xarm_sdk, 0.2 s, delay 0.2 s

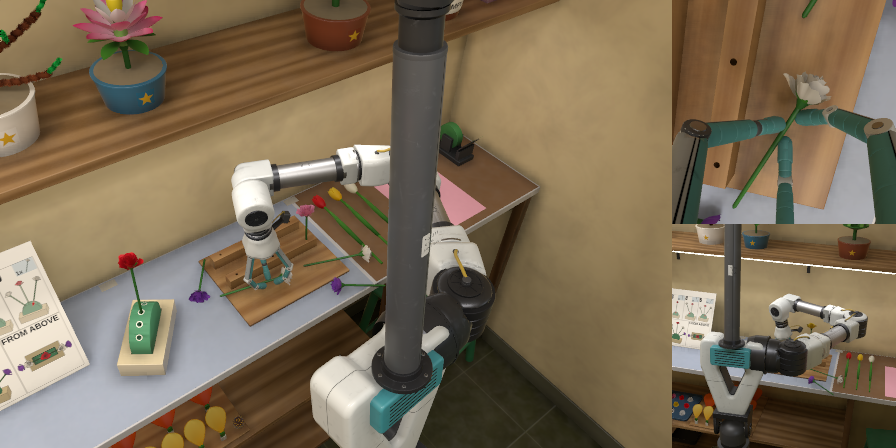R 529 -133 39, 8 -16 -98, -92 36 -13, 15, tips 0 -5 197, 15 10 199, -15 10 200. Base. Camera -251 414 1152, 51 -50 -70, -66 -75 5
arm.set_servo_cartesian([528.6, -132.8, 38.6, -172.5, -6.7, -112.2])
arm.set_gripper_position(73)
arm.move_thumb(0.0, -5.1, 197.3)
arm.move_index(15.5, 10.2, 199.4)
arm.move_middle(-15.0, 10.0, 199.8)
base.move(0.0, 0.0, 0.0)

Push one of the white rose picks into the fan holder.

arm.set_servo_cartesian([528.2, -133.2, 67.6, -172.5, -6.8, -112.2])
arm.set_gripper_position(56)
arm.move_thumb(0.0, -1.4, 195.6)
arm.move_index(15.4, 8.8, 199.8)
arm.move_middle(-14.8, 8.0, 199.4)
base.move(0.1, 0.1, 0.0)
